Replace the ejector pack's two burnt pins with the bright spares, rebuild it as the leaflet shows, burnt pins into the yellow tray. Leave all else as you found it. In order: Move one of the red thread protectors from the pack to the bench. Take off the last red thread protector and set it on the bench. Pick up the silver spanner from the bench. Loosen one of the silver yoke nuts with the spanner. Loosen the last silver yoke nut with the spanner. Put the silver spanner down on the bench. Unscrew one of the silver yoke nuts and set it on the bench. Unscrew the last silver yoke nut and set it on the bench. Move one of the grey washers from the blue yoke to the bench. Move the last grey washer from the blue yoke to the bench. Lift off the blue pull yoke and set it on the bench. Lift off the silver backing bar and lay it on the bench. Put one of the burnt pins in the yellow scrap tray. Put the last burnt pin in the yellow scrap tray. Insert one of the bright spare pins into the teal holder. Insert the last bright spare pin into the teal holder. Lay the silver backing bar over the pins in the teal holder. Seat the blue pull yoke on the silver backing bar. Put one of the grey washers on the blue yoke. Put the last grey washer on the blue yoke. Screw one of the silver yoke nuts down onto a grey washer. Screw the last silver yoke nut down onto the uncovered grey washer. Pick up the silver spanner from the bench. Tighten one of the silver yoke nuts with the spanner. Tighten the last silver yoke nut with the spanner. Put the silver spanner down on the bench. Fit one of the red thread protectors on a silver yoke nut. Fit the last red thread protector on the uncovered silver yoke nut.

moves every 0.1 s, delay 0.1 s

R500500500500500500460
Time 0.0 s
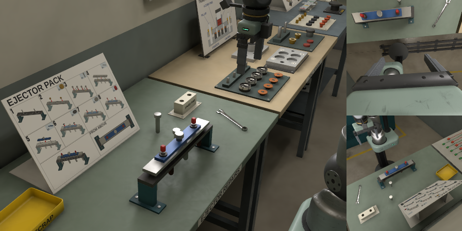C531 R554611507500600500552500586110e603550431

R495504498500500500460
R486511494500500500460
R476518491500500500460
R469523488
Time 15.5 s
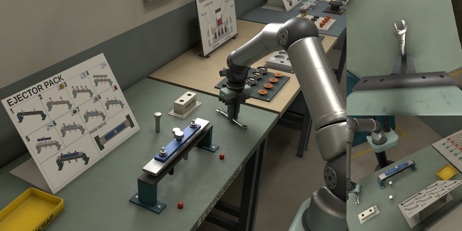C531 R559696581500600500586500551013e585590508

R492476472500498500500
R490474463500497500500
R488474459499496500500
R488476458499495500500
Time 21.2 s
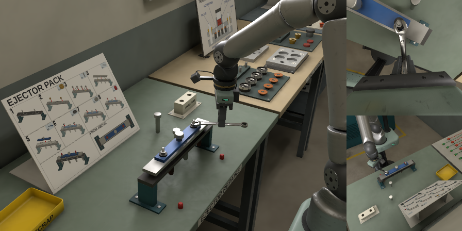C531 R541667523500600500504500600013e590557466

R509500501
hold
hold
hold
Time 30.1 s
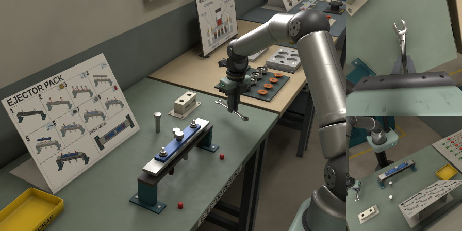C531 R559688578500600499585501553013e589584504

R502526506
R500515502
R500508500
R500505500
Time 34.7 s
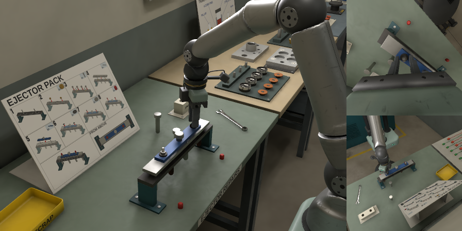C531 R519667522500600500523500403027e570561463

R500502500
hold
hold
R500500500500500499481
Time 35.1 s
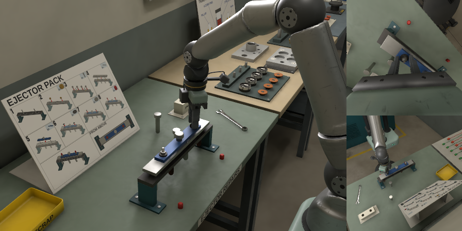C531 R519668522499600500523500403027e569562464

hold
hold
hold
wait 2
R500500500500485501500
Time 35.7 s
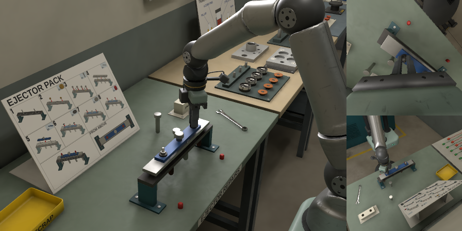C531 R519668522500600500523500403013e569562464

R500499500500469500500
R500500500500459500500
R500500500499453500500
R500500500499450500500
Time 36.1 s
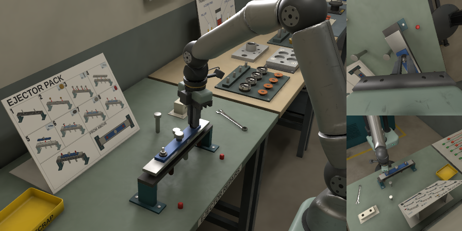C531 R519668522500600500566500425013e571562465

R500500500500449500500
R500500500500449500500
R500500500500450500500
R500500500500450500500
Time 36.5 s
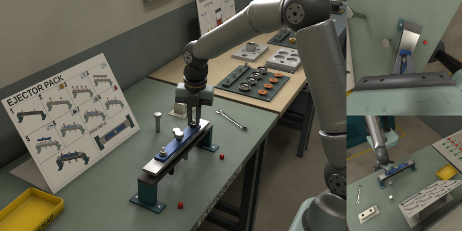C531 R519668522500600500600500493013e573562468

R500500500500450500500e509501510
R500500500500449500500
R500500500500450500500
R500500500500450500500
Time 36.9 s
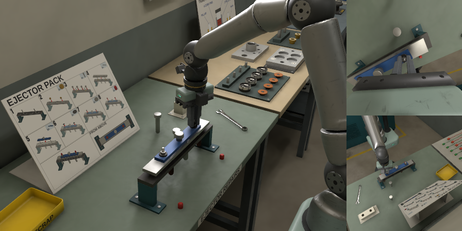C531 R519668522500600500576500565013e577562471

R500500500500449500500
R500500500500449500500
R500500500500450500500
R500500500500450500500
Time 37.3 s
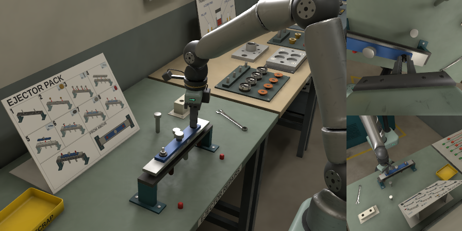C531 R519668522500600500509500600013e580563475

R500500500500450500500
R500500500500450500500e510504512
R500500500500449500500
R500500500500449500500
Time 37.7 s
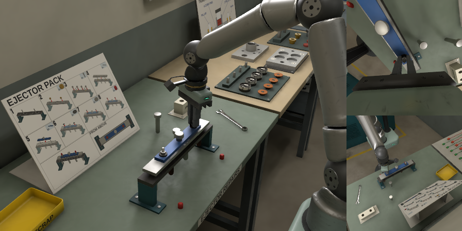C531 R519668522500600500437500578013e584564479

R500500500500450500500
R500500500500450500500
R500500500500451500500
R500500500500460500500
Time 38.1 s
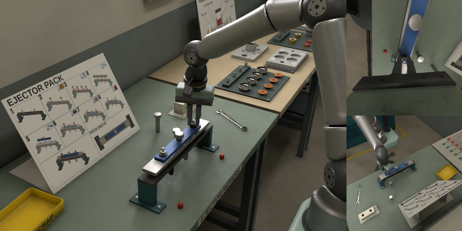C531 R519668522500600500401500511013e588566483

R500500500500472500510
R500500500500485500508
hold
hold
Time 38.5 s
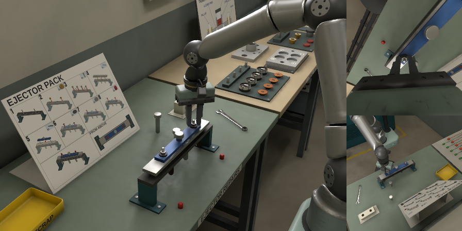C531 R519668522500600500403500475021e591567486

R500500500500503500500
R500500500500516500500
R500500500500531500500e495498495
R499500500500542500500
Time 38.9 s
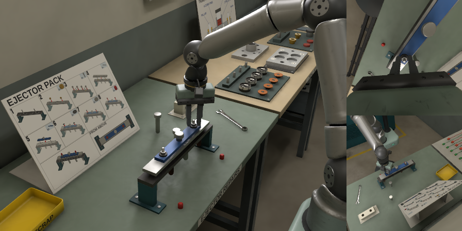C531 R519668522500600500400500492021e590567486

R500500500500548500500
R500500499500551500500
R500500500500552500500
R500499500500552500500
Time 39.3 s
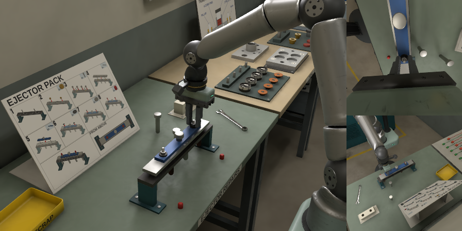C531 R519668522500600500421500562021e586565481

R500500500500551500500
R500500500500551500500
R500500500500551500500
R500500500500551500500
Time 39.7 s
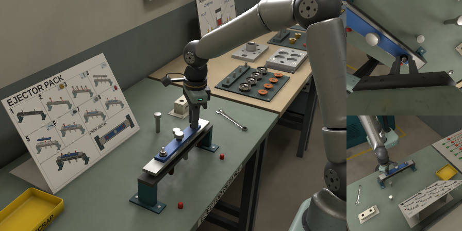C531 R519668522500600500488500599021e582563476

R500500500500552500500
R500500500500552500500
R500500500500551500500e494499495
R500500500500551500500
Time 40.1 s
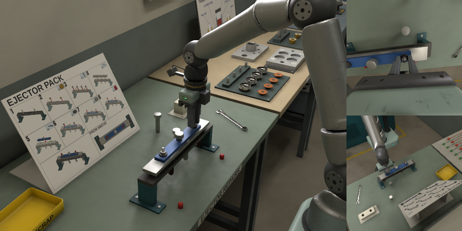C531 R519668522500600500563500578021e578562472

R500500500500552500500
R500500500500552500500
R500500500500551500500
R500499500500551500500
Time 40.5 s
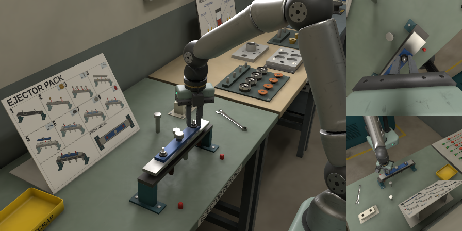C531 R519668522500600500600500510021e575562470

R500499500500552500500
R500500500500552500500
R500500500500551500500
R500500500500551500500
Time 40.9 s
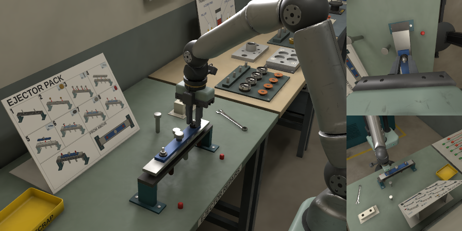C531 R519668522500600500577500436021e572562466

R500500500500552500500e495501495
R500500500500552500500
R500500500500550500500
R499500500500540500500
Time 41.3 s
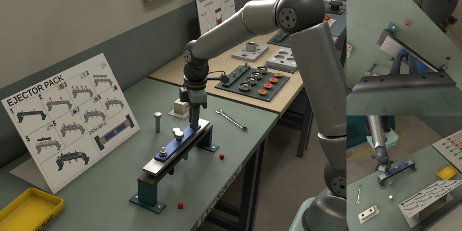C531 R519668522500600500508500400021e569562464

R499500500500529500500
R500500500500515500500
hold
hold
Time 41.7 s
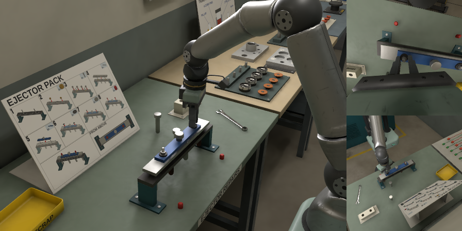C531 R519668522500600500472499404021e567562462

R500500500500500500487
hold
hold
hold
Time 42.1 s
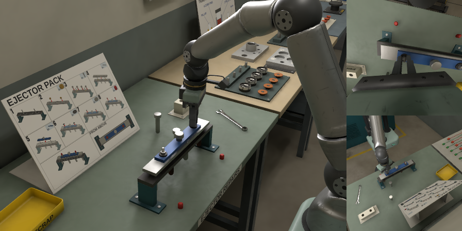C531 R519668522500600500472499404013e567562462

hold
hold
R500500500500485500500
R500500500500468500500
R500500500500457500500
